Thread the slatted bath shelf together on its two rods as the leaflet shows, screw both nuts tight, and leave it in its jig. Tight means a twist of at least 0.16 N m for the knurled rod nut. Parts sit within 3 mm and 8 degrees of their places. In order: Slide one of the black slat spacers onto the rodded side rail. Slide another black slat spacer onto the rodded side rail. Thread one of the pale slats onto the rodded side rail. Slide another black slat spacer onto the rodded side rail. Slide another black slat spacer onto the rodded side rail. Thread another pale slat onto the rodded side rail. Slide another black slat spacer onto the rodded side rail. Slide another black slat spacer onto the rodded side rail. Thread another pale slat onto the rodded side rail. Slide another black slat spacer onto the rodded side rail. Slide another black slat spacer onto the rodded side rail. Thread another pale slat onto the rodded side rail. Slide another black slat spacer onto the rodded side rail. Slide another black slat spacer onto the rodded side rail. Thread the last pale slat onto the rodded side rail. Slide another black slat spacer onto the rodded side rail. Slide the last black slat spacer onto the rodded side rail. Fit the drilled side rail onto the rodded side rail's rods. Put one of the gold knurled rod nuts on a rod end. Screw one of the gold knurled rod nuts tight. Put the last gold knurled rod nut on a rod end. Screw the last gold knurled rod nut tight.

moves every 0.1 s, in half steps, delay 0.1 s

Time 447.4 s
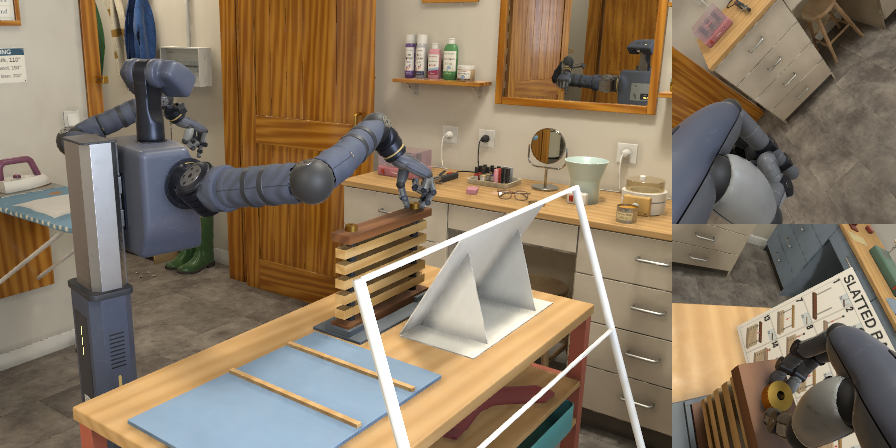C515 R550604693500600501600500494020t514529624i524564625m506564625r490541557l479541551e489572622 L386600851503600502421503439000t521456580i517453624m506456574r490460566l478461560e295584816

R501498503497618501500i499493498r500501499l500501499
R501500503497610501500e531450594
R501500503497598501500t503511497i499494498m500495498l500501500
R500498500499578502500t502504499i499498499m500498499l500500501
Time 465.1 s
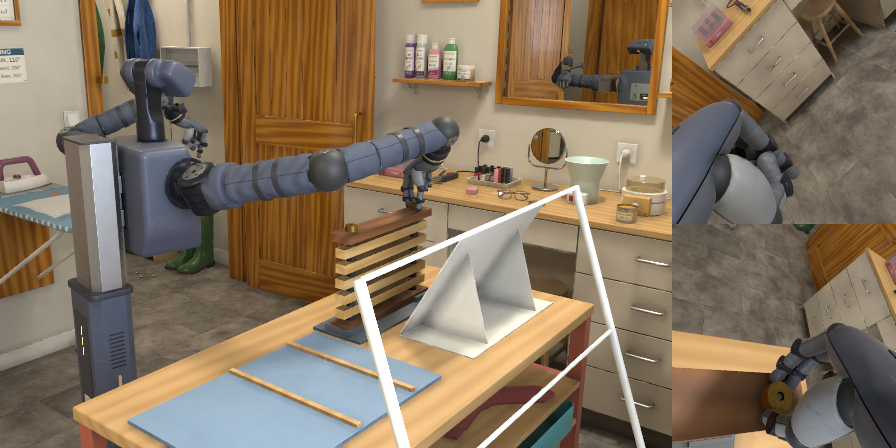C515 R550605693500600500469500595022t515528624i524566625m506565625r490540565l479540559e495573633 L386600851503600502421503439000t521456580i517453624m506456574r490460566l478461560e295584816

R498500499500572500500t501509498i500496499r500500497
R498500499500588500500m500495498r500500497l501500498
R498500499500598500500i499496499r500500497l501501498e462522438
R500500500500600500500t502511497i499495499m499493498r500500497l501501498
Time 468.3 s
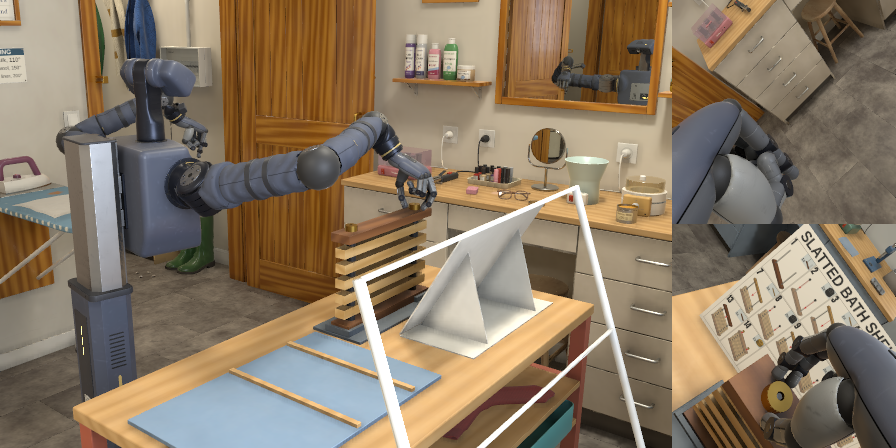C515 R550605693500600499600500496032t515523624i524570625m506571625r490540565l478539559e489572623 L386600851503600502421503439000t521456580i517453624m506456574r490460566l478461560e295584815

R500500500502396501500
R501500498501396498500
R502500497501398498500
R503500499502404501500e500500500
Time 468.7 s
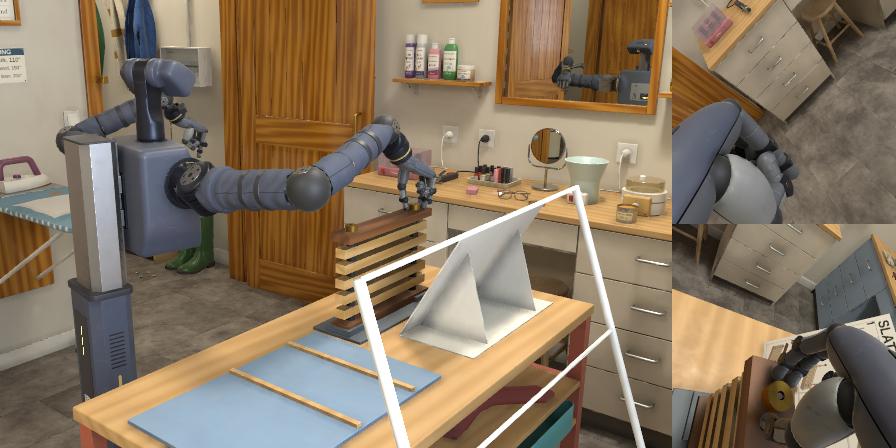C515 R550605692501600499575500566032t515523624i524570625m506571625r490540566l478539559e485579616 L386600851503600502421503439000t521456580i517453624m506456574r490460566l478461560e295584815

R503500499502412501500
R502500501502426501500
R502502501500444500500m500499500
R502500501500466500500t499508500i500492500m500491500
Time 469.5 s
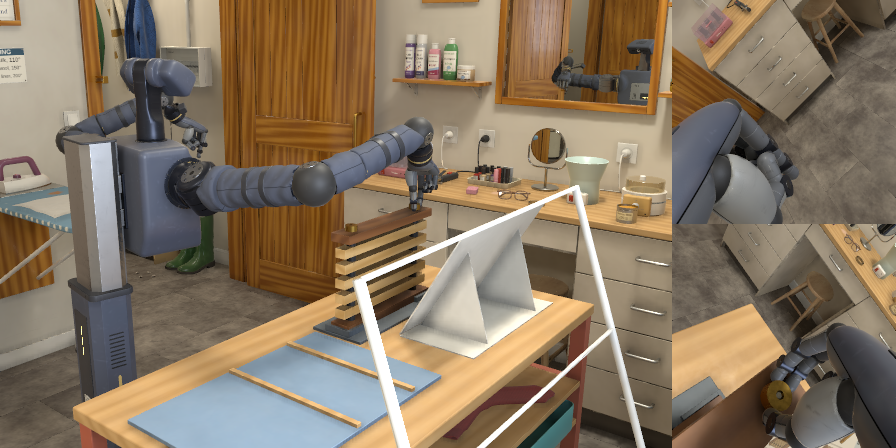C515 R550605692500600500524500597020t516530623i524566624m506564624r490540564l479539558e488577620 L386600851503600502421503439000t521456580i517453624m506456574r490460566l478461560e294584815

Rt503529488i498485496r500500497
R502498501500512500500t503529488i498484496m499487495r500500497l501501498
R502498501500530500500m500487495l501501498
R500500500500554500500r500500497l500501498
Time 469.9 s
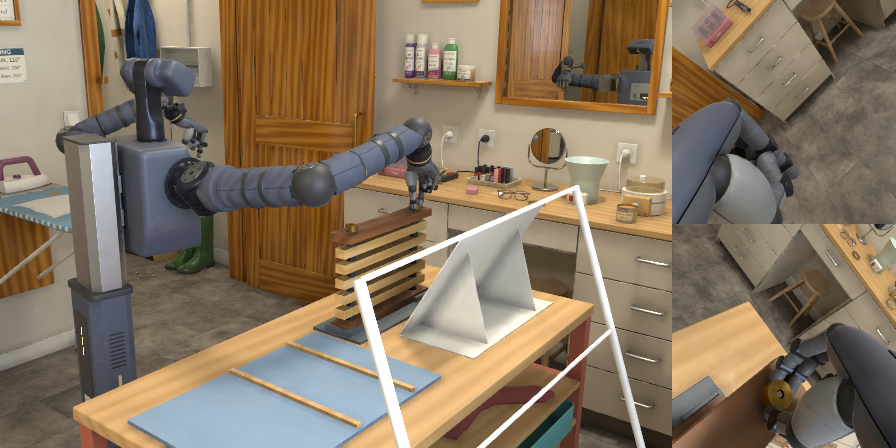C515 R550605692500600500534500594018t515530624i524565625m505563624r490540561l479540555e487577619 L386600851503600502421503439000t521456580i517453624m506456574r490460566l478461560e294584815

R500500500500578500500
R500500500500592500500t504530488r500501497l500500498e485502482
R499500502500600500500
R499500502500604500500i497485495l500501498
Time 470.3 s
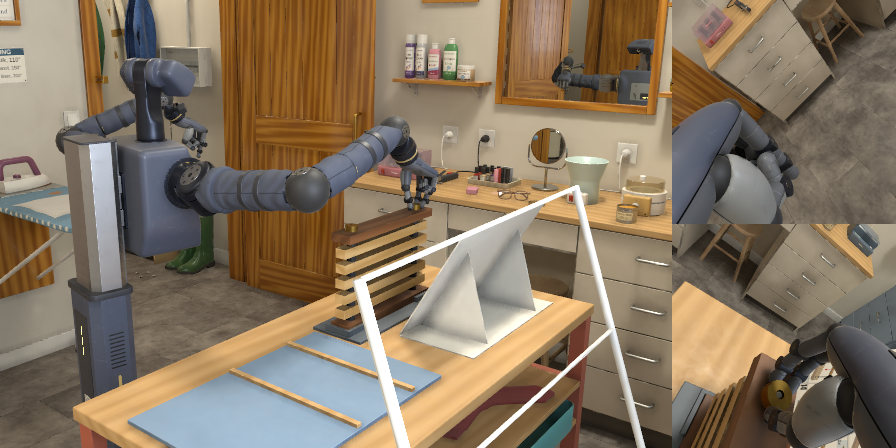C515 R550605692500600500583500556018t514530624i525564625m505563624r491541558l479540553e485578616 L386600851503600502421503439000t521456580i517453624m506456574r490460566l478461560e294584815

R499500502500608500500r499501498
R499500502500610500500
R501500503500604500500
R502500501499594502500
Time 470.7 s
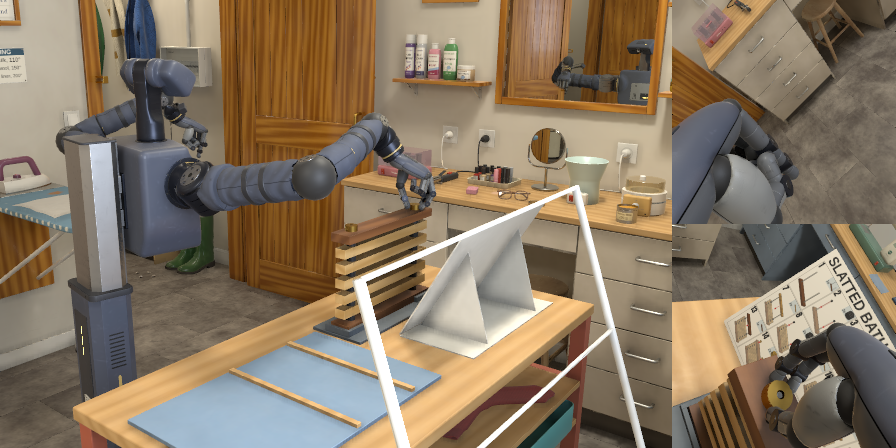C515 R549605693500600501598500482018t511531623i524564625m506564624r490542556l478541552e490571624 L386600851503600502421503439000t521456580i517453624m506456574r490460566l478461560e294584815

R500500500499580502500t509529488r500501499l500501499
R498500499499560502500e515464550
R498500496500532500500t514528489i497488495
hold
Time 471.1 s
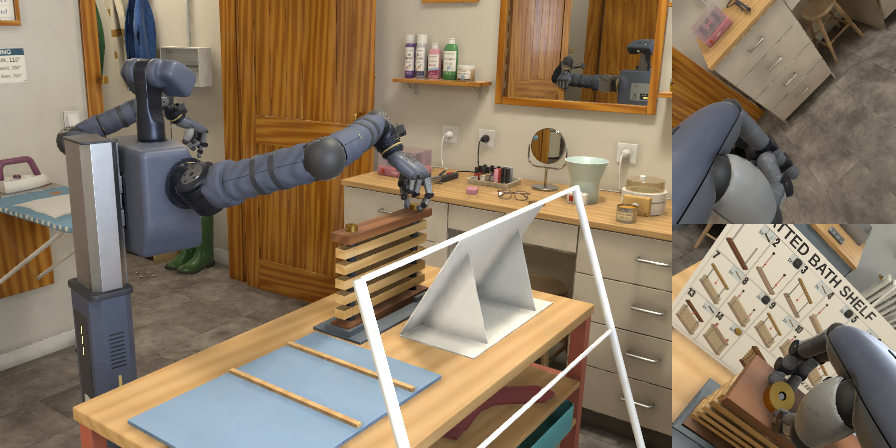C515 R550605693500600500582500443017t508532623i525563625m506563624r490543555l478542551e493565634 L387601851502600502421503439000t521456580i517453624m506456574r490460566l478461560e295584816

Rt516527489m500488495r500501500
hold
Ri496485495m500490496
hold
R503500502500512500500t514528488i496484494m500490495
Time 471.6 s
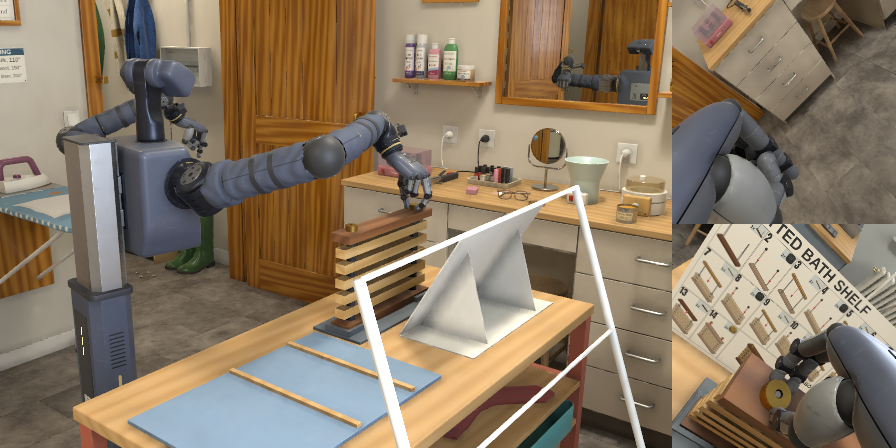C515 R549605692500600500582500442017t510532623i524565625m506562624r490543555l478542551e493565634 L386600851503600502421503439000t521456580i517453624m506456574r490460566l478461560e295584816

R501500503500528500500
R501500503499526502500
Rt516528488
R501500503500504500500
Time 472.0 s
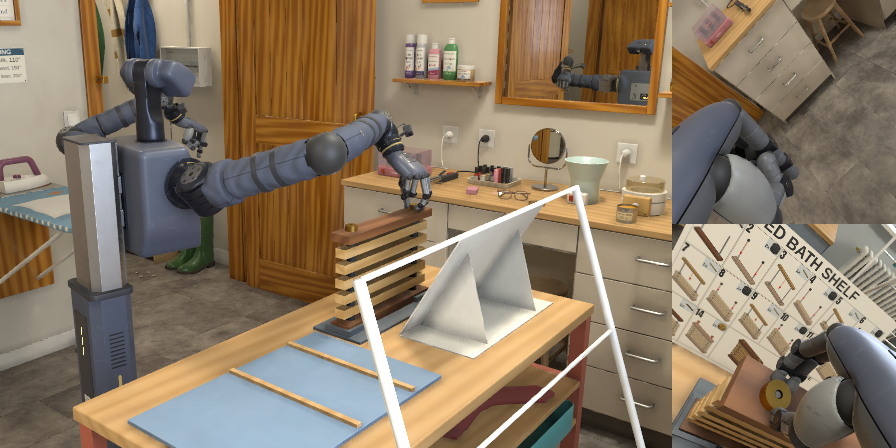C515 R549605692500600500573500432017t510532623i523565625m506562624r490543555l478542551e494563638 L386600851503600502421503439000t521456580i517453624m506456574r490460566l478461560e295584816

Rt517529487i498483494m499489495
hold
hold
R502500504500506500500t518528488m500490496
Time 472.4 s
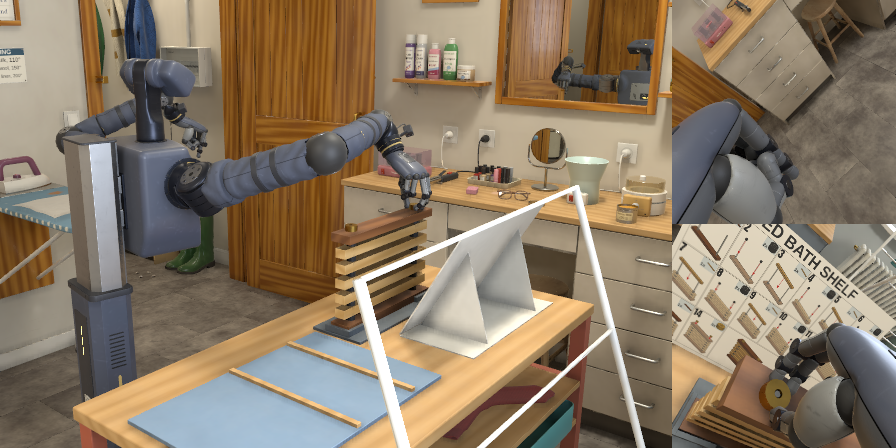C515 R549605692500600500573499431016t511532623i525565625m505562624r490543555l478542551e494563638 L386600851503600502421503439000t521456580i517453624m506456574r490460566l478461560e295584816

R504500505502514501500
R504500505502514501500
Rt519527488m500491496
hold
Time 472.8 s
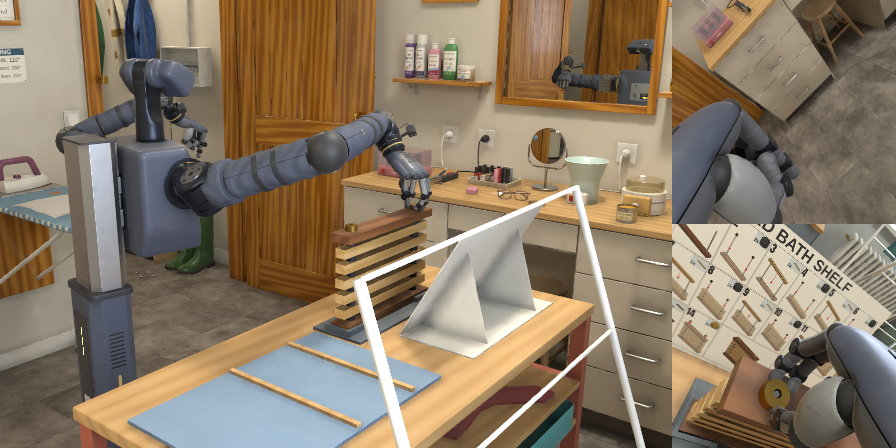C515 R549605692500600500568500427016t511532623i525565625m506561624r490543555l478542551e495563639 L386600851503600502421503439000t521456580i517453624m506456574r490460566l478461560e295584816

Ri495483493
Rt513524491i496484494m499492497
Rt507511497i499492498m500499500
Rt497499500i502500500m500505502
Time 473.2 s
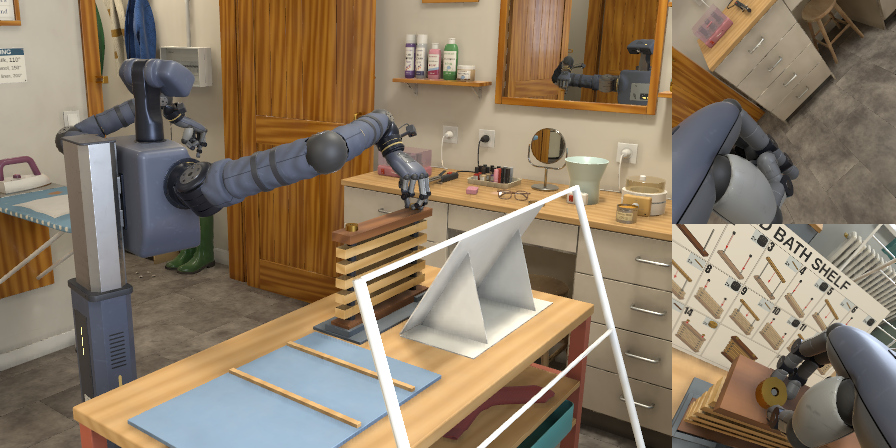C515 R549605691500600500568500426014t512532623i524566625m505557622r490543555l478542551e495563639 L386600850503600502421503439000t521456580i517453624m506456574r490460566l478461560e295584816

Rt498498500i502501500m501506502
Rt499497500i501503500m500507501
Rt501497500i501504500m500505500
R501500503t503493500i500506500m500506500r500499502l500499501
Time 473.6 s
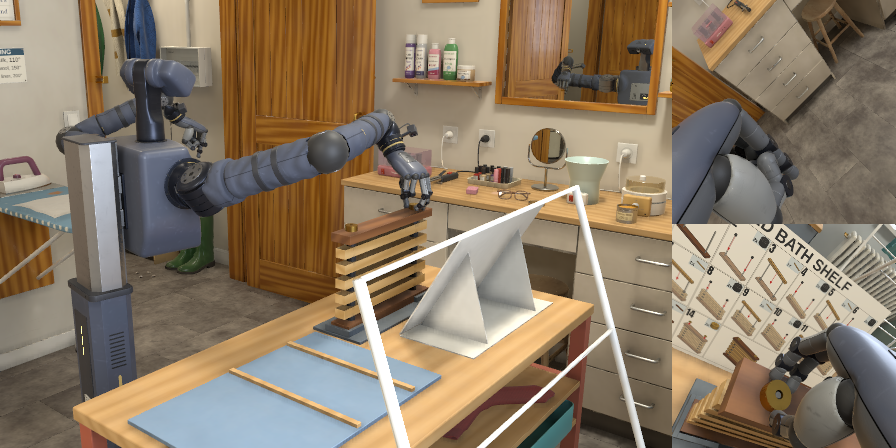C515 R549605693500600500568500426024t509528623i526568625m506566624r490543555l478542551e495563640 L386600851503600502421503439000t521456580i517453624m506456574r490460566l478461560e295584815

Rt505493501i499506500m501507501r500498506l501497503
Rt504495501i498504500r500498505l501498506
Rt503499501i498501500m500502501r500497504l500499504
Rr500498504l500500502
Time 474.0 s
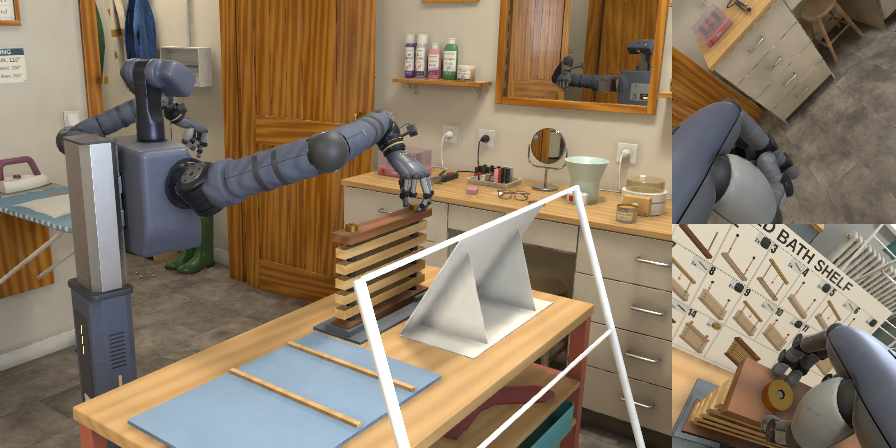C515 R549605693500600500568500426036t514522624i524574625m506572625r490541561l478540556e495563640 L386600851503600502421503439000t521456580i517453624m506456574r490460566l478461560e295584815

R500500500500492500500i500497500l500500502
R501500498500480500500m500499500
R501500498500464500500r500500502
R501500498500452500500l500500502
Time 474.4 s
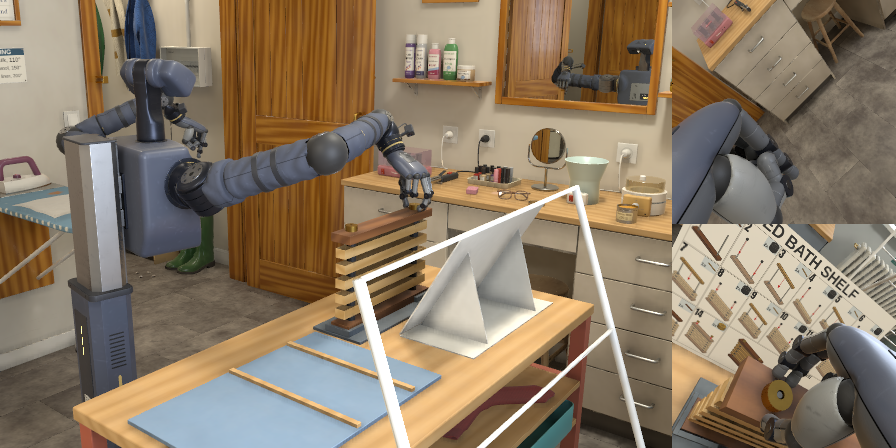C515 R550605693500600500577500437033t515523624i524571625m506571625r490539564l478540557e494564636 L386600851503600502421503439000t521456580i517453624m506456574r490460566l478461560e295584816

R500500500500444500500r500501501e482516452
R500500500500444500500r500501501
R498500499501452498500
R499500497501462498500t500502500m500499500l501499501
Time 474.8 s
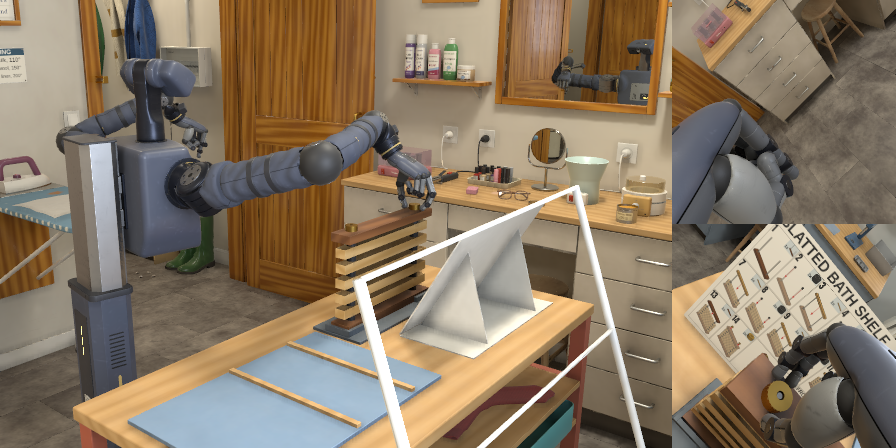C515 R549605693500600500596500471033t515523624i524571625m506570625r490540566l478540559e491569627 L386600851503600502421503439000t521456580i517453624m506456574r490460566l478461560e295584816

R501500498500478500500t500505500i500496500m500496500
R502500501500492500500t500505500
Rt500505500m500496500
R500502500t500505500i500496500m500496500
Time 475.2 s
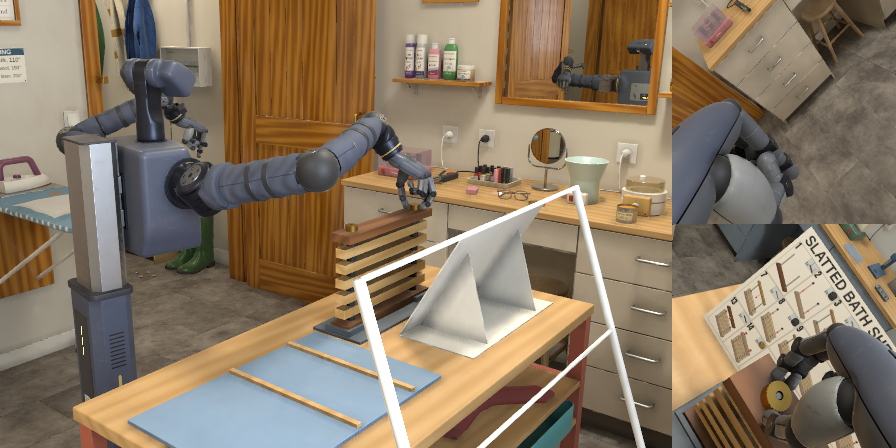C515 R550605693500600500598500481025t515527625i524567625m506567625r490540566l479539560e490570625 L386600851503600502421503439000t521456580i517453624m506456574r490460566l478461560e295584816

Rt500500499m500496501
Ri500496500m500501500
Rt501509497i499497499m500497498l500500499
Rt502523494i498492498m500491496r500500497l500500498
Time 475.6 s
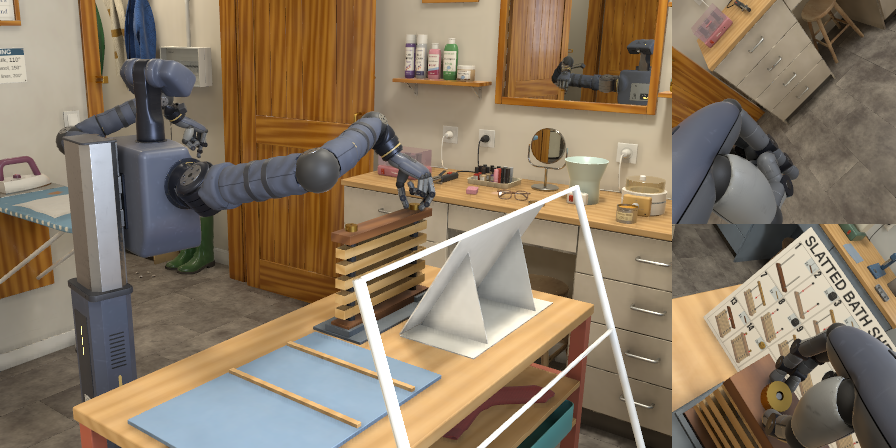C515 R550605692500600500598500481022t515527624i524565625m506565625r490540566l479539560e490570625 L387600851503600502421503439000t521456580i517453624m506456574r490460566l478461560e295584816

Rt503530490i498489496m500487495l501500497
Rt502524492i499490497m500490496r500500497
Rt502523492i498489497m499489496r500500497l501501497
Rt502524491i498489496m499488495r500500497
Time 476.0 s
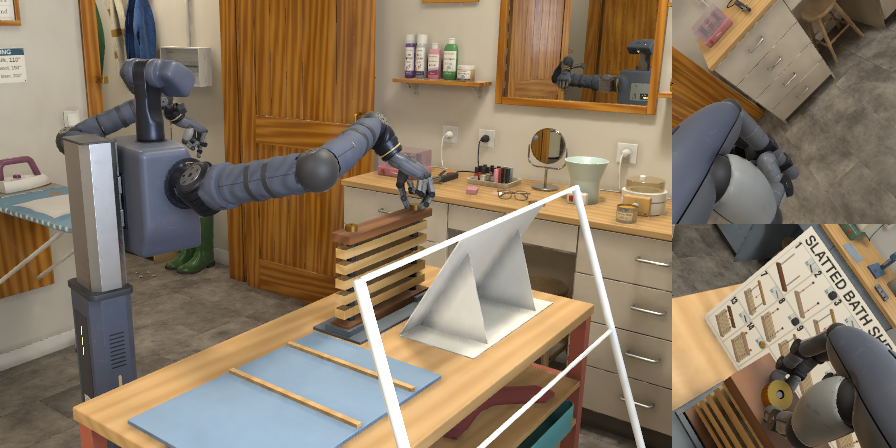C515 R549605692500600500598500481019t515530624i524565625m506564625r490540562l479539557e490570625 L386600851503600502421503439000t521456580i517453624m506456574r490460566l478461560e295584816

R500500500500506500500t502526490i498487496m499487495r500500497l500500498
R501500498500516500500t503530488i498486495m500486494r500500497l500500498
R501500498500530500500t504531487i498485495l500500498
R500500500500540500500m499485493r500501497l500501498
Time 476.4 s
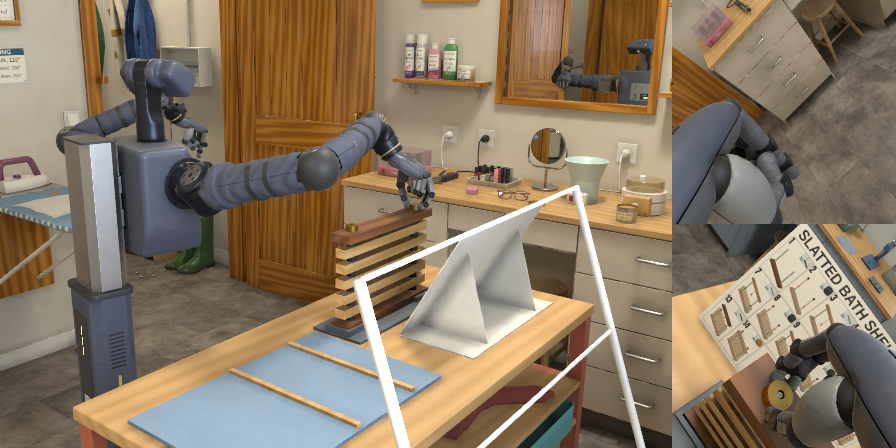C515 R549605693500600500595500469019t513531624i524564625m507564625r491540559l479540554e491569627 L386600851503600502421503439000t521456580i517453624m506456574r490460566l478461560e295584816

R500500500500546500500l500501498e513474538
R500500500500548500500t508531487m499484493
R499500497500544500500r499501499l500501499
R499500497500536500500
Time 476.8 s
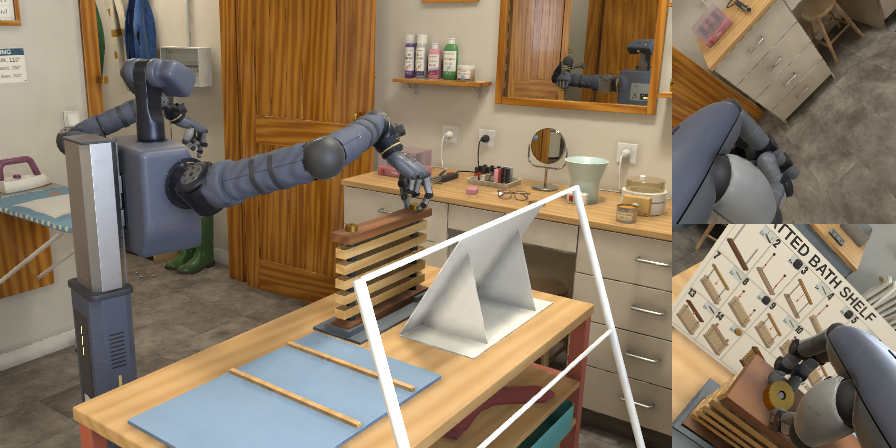C515 R550605693501600500580500440017t508532623i526563625m506565625r490541557l479541552e494565635 L386600851503600502421503439000t521456580i517453624m506456574r490460566l478461560e295584816

R499500497499522502500t513531487r499502499l500501499
R500500500499510502500
Rt515531487i496486495
hold
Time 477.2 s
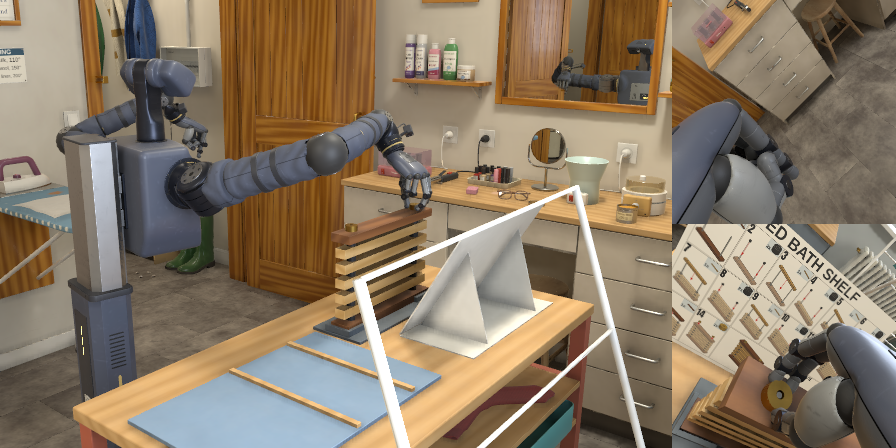C515 R549605692500600500574500433016t509532623i525564625m506563625r490543556l478542551e494564638 L386600851503600502421503439000t521456580i517453624m506456574r490460566l478461560e295584816

hold
R500500500500506500500
R500500500500514500500t516531486i496484494
R500500500500514500500
Rt517531486
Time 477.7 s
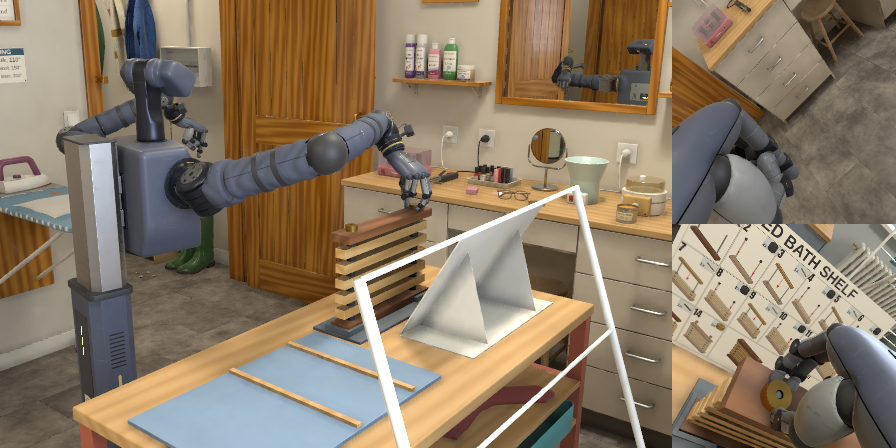C515 R549605692500600500570500429017t509532623i524564625m506563625r490543556l478542551e495563639 L386600851503600502421503439000t521456580i517453624m506456574r490460566l478461560e295584816

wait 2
Rt513521493i498489497m499491496
Rt503505499i499497499m500498499
Rt500499500i500501500m500501500
R502500501t500498500i500502500m500502500
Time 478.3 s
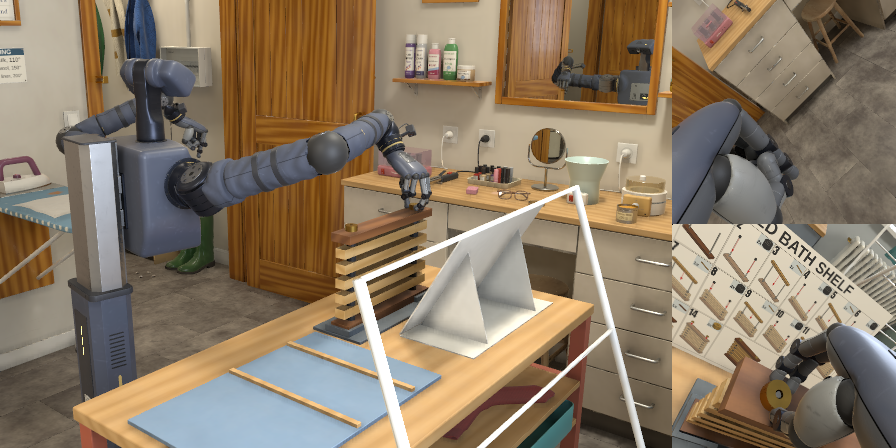C515 R549605692500600500569500428018t509531623i524565625m506564625r490543556l478542551e495563639 L386600851503600502421503439000t521456580i517453624m506456574r490460566l478461560e295584815

Rt501497500i500503500m500503500
Rt502494500i500505500m500505500r500500501l500500501
Rt505492500i500506500m500506500r500500503l500498504
Rt505495500i500503500m500504500r500499503l500499503
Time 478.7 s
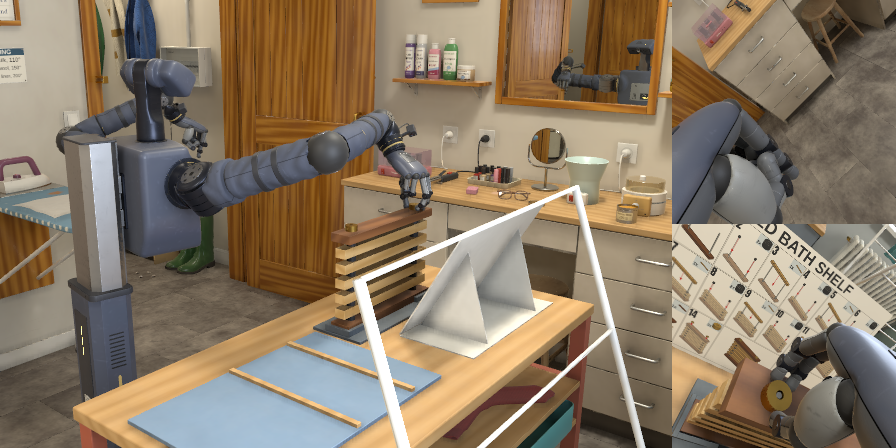C515 R549605693500600500569500428028t510526623i524570625m506568625r490542556l478542551e495563639 L386600851503600502421503439000t521456580i517453624m506456574r490460566l478461560e295584815

Rt504498500i499500500r500498507l501498505
Rt502500501l500500503
Ri500499500r500500504l500500503
Rr500500502l500500502
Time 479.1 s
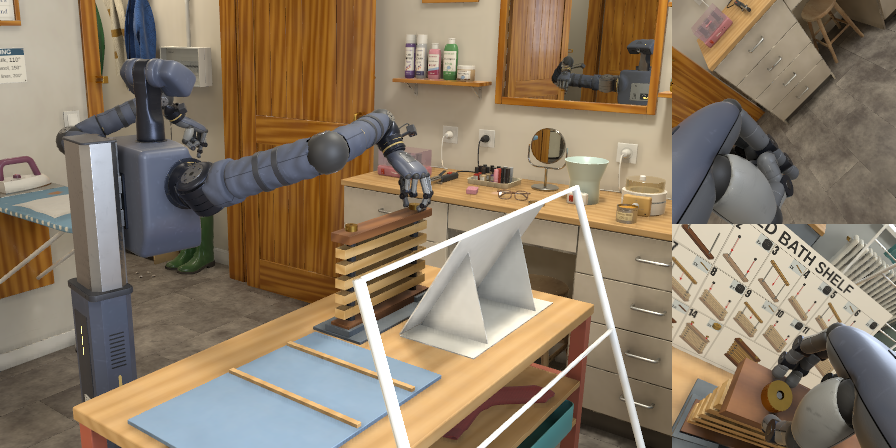C515 R549605693500600500569500428033t514522624i523571625m506571625r490540563l478540557e495563639 L386600851503600502421503439000t521456580i517453624m506456574r490460566l478461560e295584815

R500500500500496500500r500500502
R500500500500486500500
R500500500500474500500l501500501
R501500498500460500500t501500500e486508464
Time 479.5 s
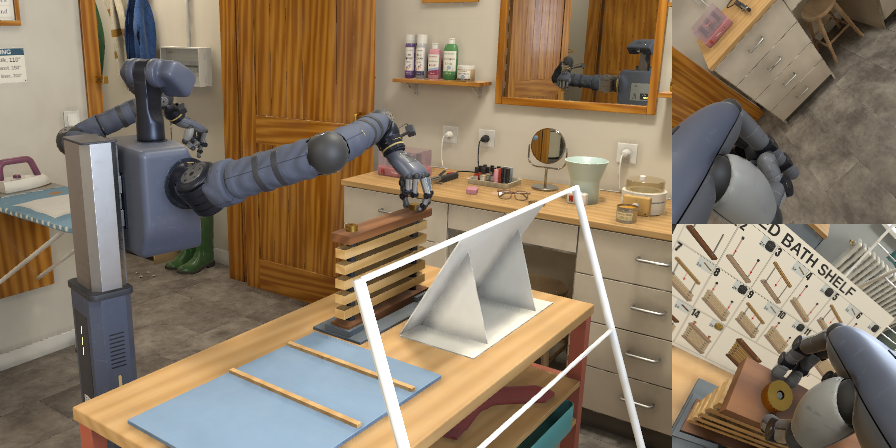C515 R549605693500600499574500432033t514522624i524571625m506571625r490540565l478540558e494564637 L386600851503600502421503439000t521456580i517453624m506456574r490460566l478461560e295584816

R499500497502450501500
R499500497502446501500l500499501
R501500498501450498500
R500500500501460498500
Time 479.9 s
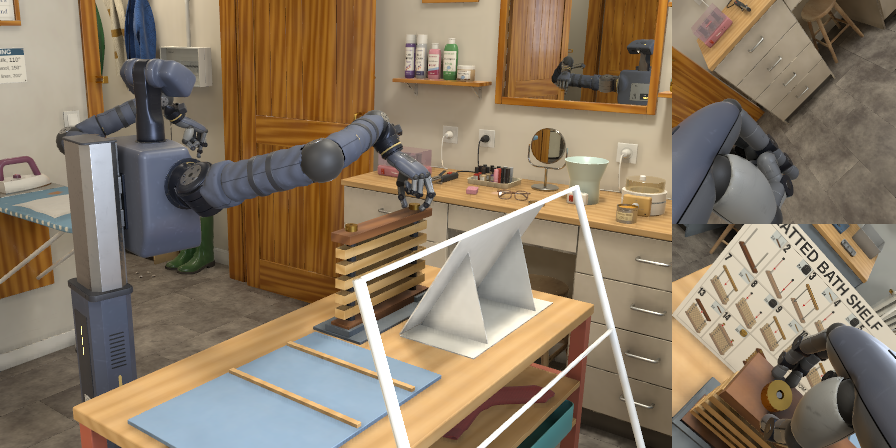C515 R549605692500600500593500463033t515522624i524571625m506571625r490540566l478539559e491568628 L386600851503600502421503439000t521456580i517453624m506456574r490460566l478461560e295584816

R500500500500472500500t500505500i500496500m500496500
R500500500500486500500
Rt500505500i500496500
Rt500505500i500496500m500496500
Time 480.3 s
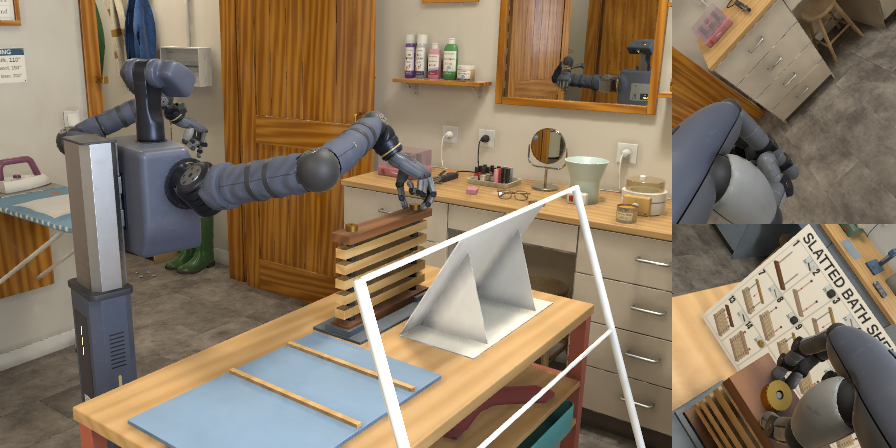C515 R549605692500600500598500479026t515526625i524567625m506567625r490540566l478539560e490570625 L386600851503600502421503439000t521456580i517453624m506456574r490460566l478461560e295584816

Rt500505500i500496500
Rt500505500i499500500m500496500
Rt500503499i499499500m500499500
Rt501516495i499492498m500494498r500500498l501501498
Rt502527489i498485495m500488494r500500497
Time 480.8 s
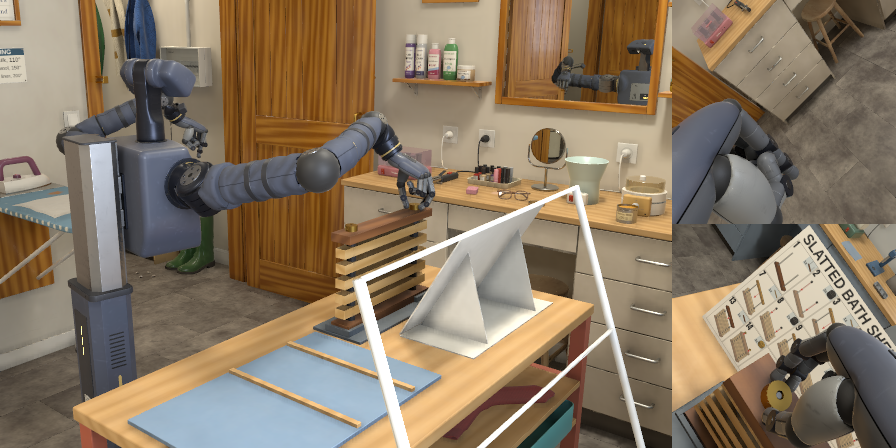C515 R549605692500600500598500479020t515530624i524565625m506565625r490541565l479539559e490570625 L386600851503600502421503439000t521456580i517453624m506456574r490460566l478461560e295584816

Rt503533486i498483494m500485493l501501497
Rt503531486r500500497
Rt503532486i497483494m499485493r500500497l501500498
R502500501500502500500l500500498
R502500501500510500500r500500497l500500498
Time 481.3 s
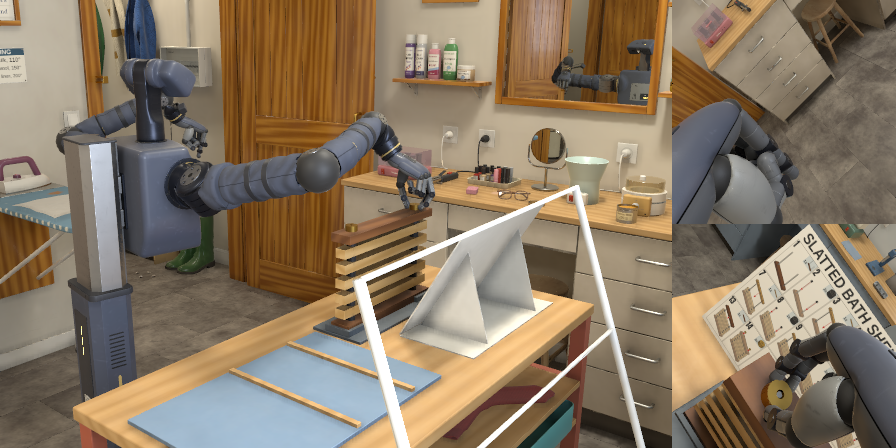C515 R549605692500600500598500479018t515531624i524565625m506564625r490540561l479540556e490570625 L386600851503600502421503439000t521456580i517453624m506456574r490460566l478461560e295584816

R501500498500522500500
R501500498500534500500r500501497l500501498e508476526
R501500498500542500500
R499500497500546500500
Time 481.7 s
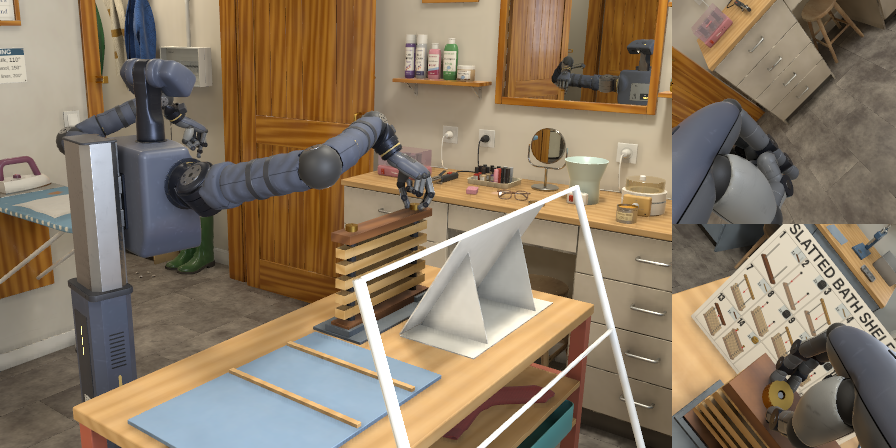C515 R550605693500600500592500461018t512531624i524564625m506565625r490541558l478540553e492566630 L386600851503600502421503439000t521456580i517453624m506456574r490460566l478461560e295584815

R498500499499546502500t510531487m500483493r500501498l500501498
R498500496499540502500
R498500496500530500500t515531487i497486495
R498500496500516500500
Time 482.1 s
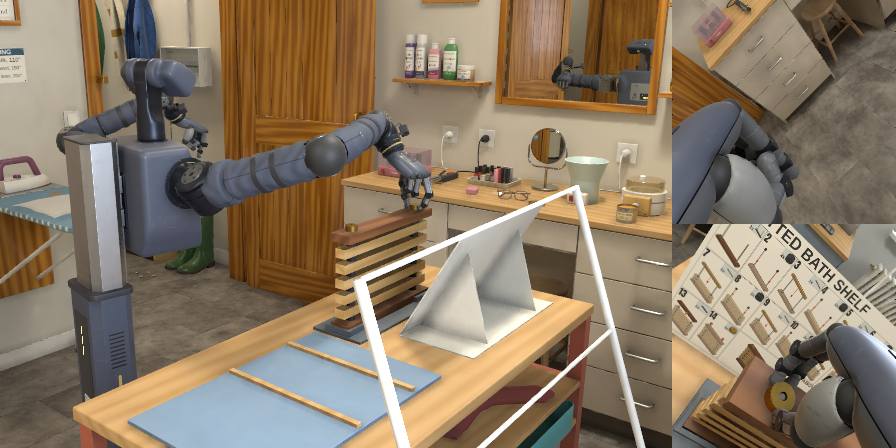C515 R550605693501600500577500436018t507531623i524562625m507566625r490542556l478542551e494564637 L387601851502600502421503439000t521456580i517453624m506456574r490460566l478461560e295584815

Rt517532486m498481492r499501499
hold
hold
Rt512522493i498490497m499488495
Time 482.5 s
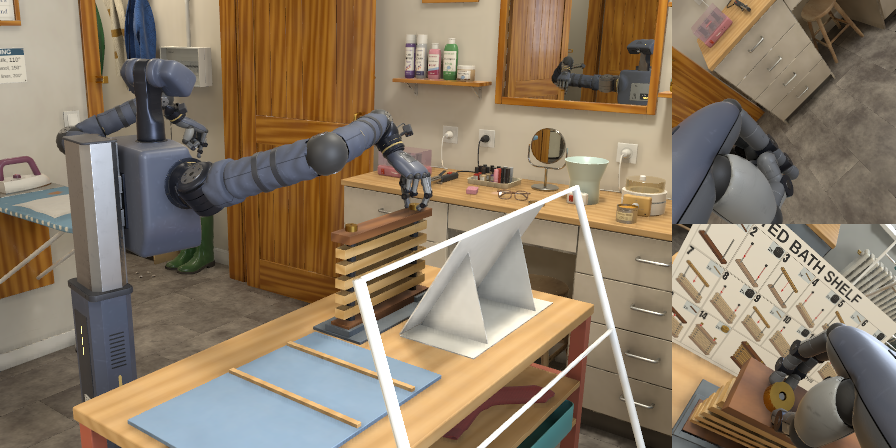C515 R550605693501600499574499433018t509531623i524564625m506565625r489543556l478542551e494564638 L387600851503600502421503439000t521456580i517453624m506456574r490460566l478461560e295584816

R499500497502502501500t502505499i500497499m500498499
Rt497499500i500500499m501504501
R501500503t497498500i500501500m501505501
Rt498497499i500503500m501506500
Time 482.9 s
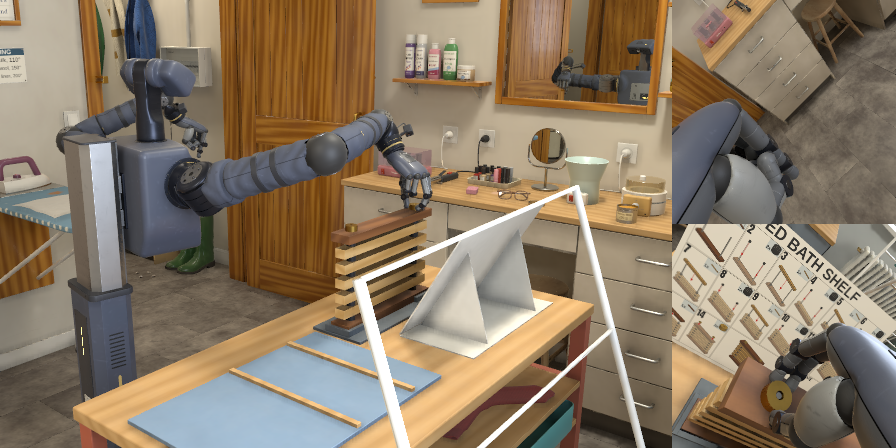C515 R549605693500600500574500433022t508529624i524566625m507566625r489543556l478542551e494564637 L387600851503600502421503439000t521456580i517453624m506456574r490460566l478461560e295584816

Rt500494499i500504500m500506500r500499501l500500501 L498500499
R499500497t504493500i499506500m500506500r500500503l501498503 L500500500
Rt506495501i499504500m499501500r501497505l501497504
Rt506498501i499501500r500499506l500499504
